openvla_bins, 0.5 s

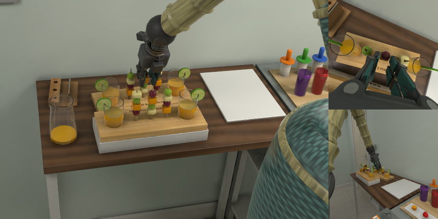R -55 -103 1552, -20 50 84, 94 -15 31, 27. Base. Camera 955, 7 -80 -59

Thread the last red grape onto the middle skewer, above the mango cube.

137 98 95 128 128 128 85 128 128 128
